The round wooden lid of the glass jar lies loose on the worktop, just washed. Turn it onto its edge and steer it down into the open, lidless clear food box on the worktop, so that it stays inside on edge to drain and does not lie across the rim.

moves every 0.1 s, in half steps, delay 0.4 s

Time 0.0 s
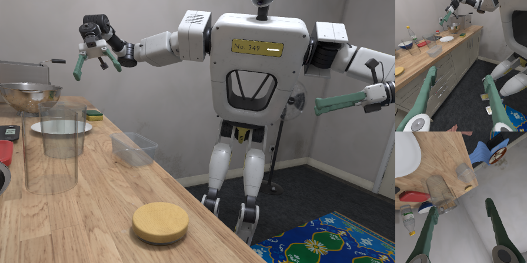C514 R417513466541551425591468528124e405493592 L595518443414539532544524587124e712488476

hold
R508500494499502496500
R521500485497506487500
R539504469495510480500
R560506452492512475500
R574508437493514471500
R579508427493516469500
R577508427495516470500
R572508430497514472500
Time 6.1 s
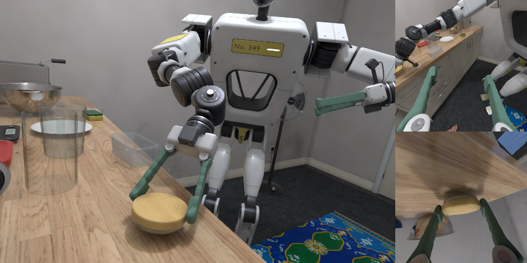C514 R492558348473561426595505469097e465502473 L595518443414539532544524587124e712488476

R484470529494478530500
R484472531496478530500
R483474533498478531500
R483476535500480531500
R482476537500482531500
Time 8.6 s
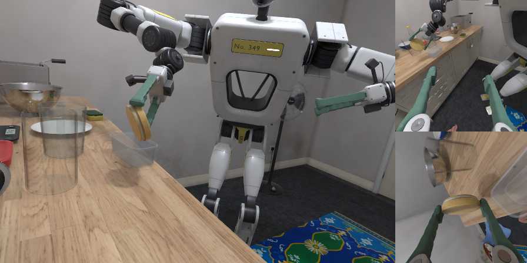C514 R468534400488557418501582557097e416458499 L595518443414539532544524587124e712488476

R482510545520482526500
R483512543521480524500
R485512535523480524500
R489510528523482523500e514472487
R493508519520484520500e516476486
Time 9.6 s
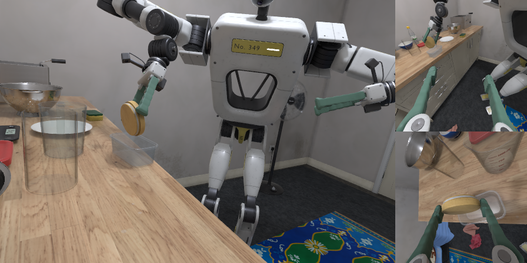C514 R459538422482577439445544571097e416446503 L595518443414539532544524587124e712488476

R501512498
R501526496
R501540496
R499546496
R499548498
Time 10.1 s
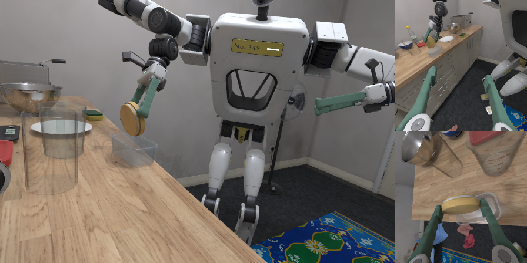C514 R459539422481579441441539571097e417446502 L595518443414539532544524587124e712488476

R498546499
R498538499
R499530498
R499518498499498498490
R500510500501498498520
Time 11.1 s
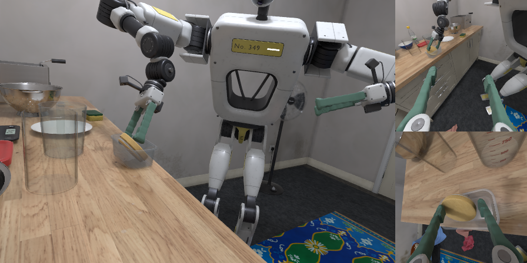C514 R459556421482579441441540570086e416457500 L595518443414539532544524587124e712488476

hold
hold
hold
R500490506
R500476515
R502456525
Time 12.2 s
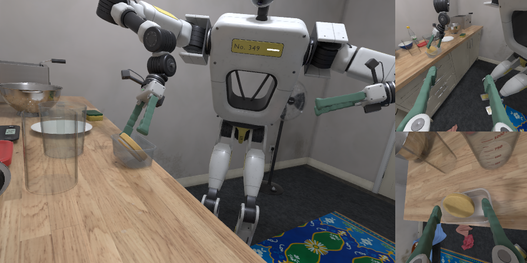C514 R459550425482578441441540570107e416453501 L595518443414539532544524587124e712488476

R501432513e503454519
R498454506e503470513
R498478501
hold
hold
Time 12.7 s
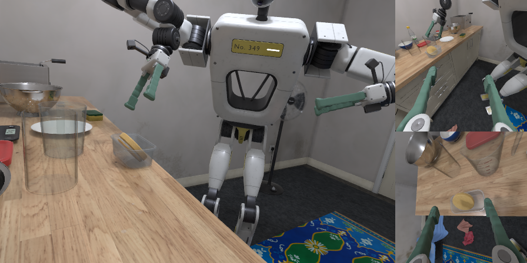C514 R460526433482579441441540571124e414437510 L595518443414539532544524587124e712488476

hold
R499510496503502495486
R497522489507506487500
R492538481511510480500
R490548475514510477500
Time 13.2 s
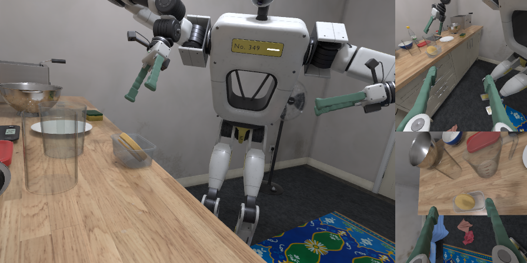C514 R459523434481579441442539571124e415435511 L595518443414539532544524587124e712488476

R487554472515510475500
R489554472513512474500
R494552476513512474500
R499548479515510475500e501524490
R502536486512508478500
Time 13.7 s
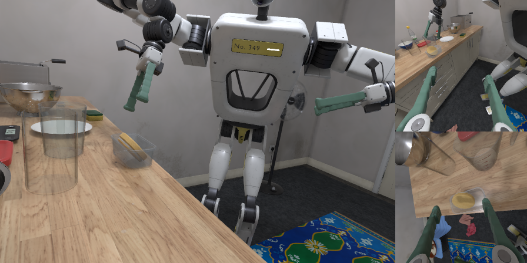C514 R458532429490586451453540579110e412441511 L595518443414539532544524587124e712488476

R504522491508508484500
R503508497
hold
R500500500500500500500
R500500500
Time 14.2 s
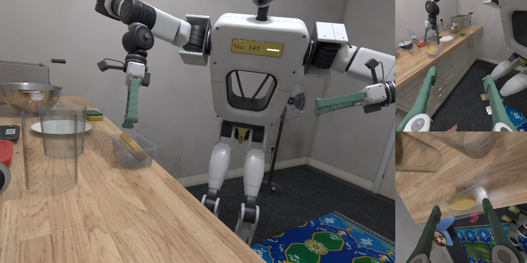C514 R457545423507593463472537588110e411450509 L595518443414539532544524587124e712488476

R500502500
R503512497
R506526491
R509536488
R512540487
R511538488
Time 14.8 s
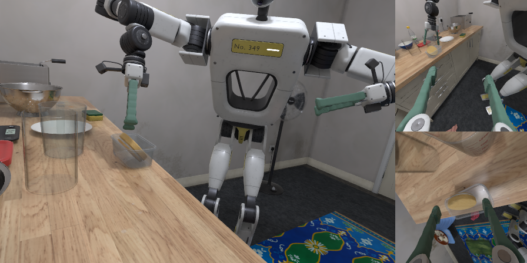C514 R457545423507593463473537589110e411450509 L595518443414539532544524587124e712488476

R509534490
R506524491
R505516495
R503508497
hold
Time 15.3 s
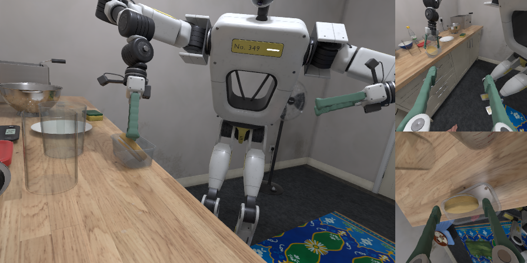C514 R459554420507593464473537589110e413455504 L595518443414539532544524587124e712488476

R500500500
R500500500501500498460
R500500500501500498460
R500500500500500500460
R500500500500500500460
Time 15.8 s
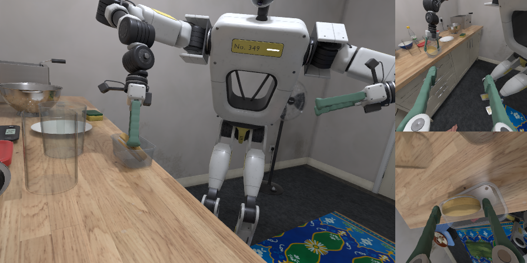C514 R460558419507593463473537589110e414457502 L595518443414539532544524587124e712488476

R500500500500500500490
R500500500500500500490
R500500500500500500490
hold
hold
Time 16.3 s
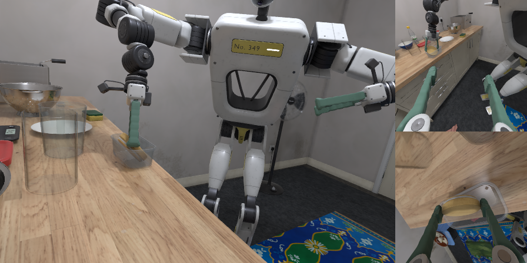C514 R460558419508593464473537589098e414457502 L595518443414539532544524587124e712488476

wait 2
R498496499499500502500
R497490497497500505500
R495488497493498513500
R493490496489498520500
R493492496485498525500
R493494496484498529500e518484478
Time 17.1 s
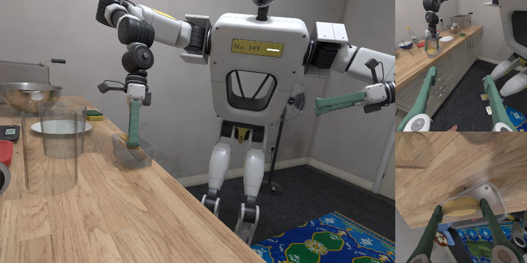C514 R460558419508593463473537589098e414457502 L595518443414539532544524587124e712488476

R495496497484496529500
R496496499485498527500
R498498499485498525500
R498500499488498524500
R498502499491500518500
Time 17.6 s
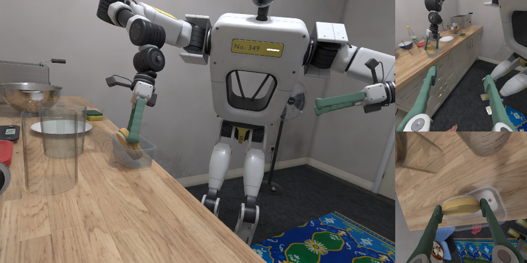C514 R458556417489587452462541583098e418454498 L595518443414539532544524587124e712489476

R498502499493500513500
hold
hold
R500500500
hold
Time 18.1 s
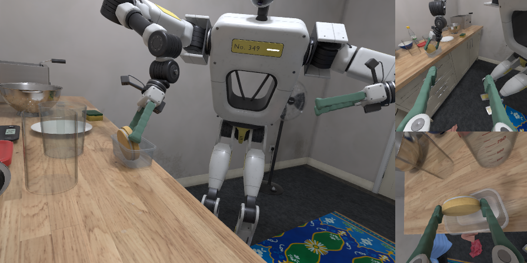C514 R458555417473577442452541577098e424454491 L595518443414539532544524587124e712488476

hold
R500504500
R498506499
R498504499
R500502500500500500512
hold
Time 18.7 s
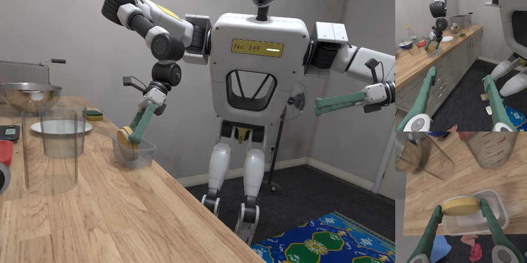C514 R457556417472576441451541577098e425454490 L595518443414539532544524587124e712488476

hold
hold
hold
hold
R499494504
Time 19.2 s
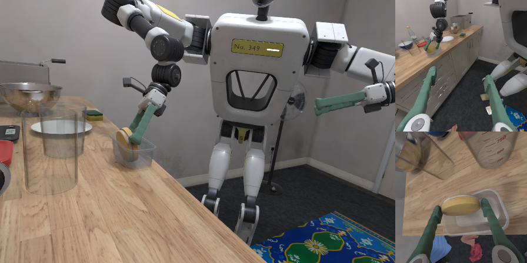C514 R457557417472576441452542577109e425455490 L595518443414539532544524587124e712489476

R498486508
R499474512
R499464518
R500454525
R499446527502500501500
R498438531504500499500e493450521
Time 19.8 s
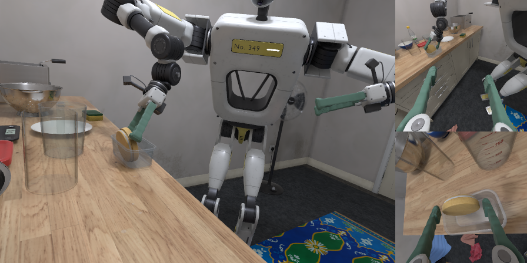C514 R457553419472576441452542577110e424453492 L595518443414539532544524587124e712489476

R500432533507500498514
R500428531509500496500
R499432527512502495500
R499446518509502496500
R499464512507500498500e503460519
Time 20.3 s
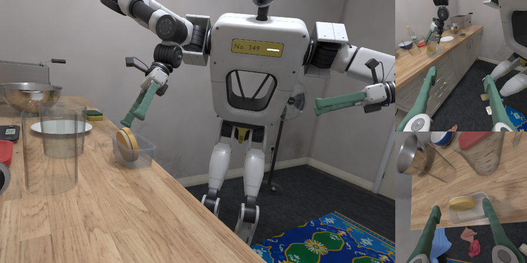C514 R457538427473577443451540578110e421442498 L595518443414539532544524587124e712488476

R499482504
R502492501
hold
hold
hold
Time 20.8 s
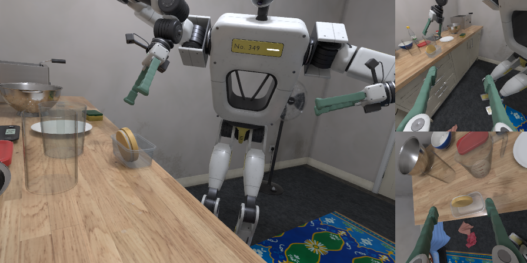C514 R457525431475582448453537580124e420433504 L595518443414539532544524587124e712488476

hold
hold
hold
hold
hold
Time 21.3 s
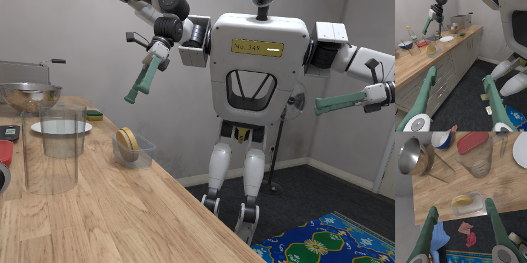C514 R457525432475582448453536580124e420431505 L595518443414539532544524587124e712488476

hold
hold
hold
hold
hold
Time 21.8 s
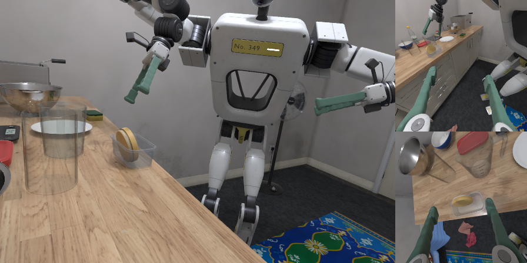C514 R457525432475582448453536580124e420431505 L595518443414539532544524587124e712488476

done
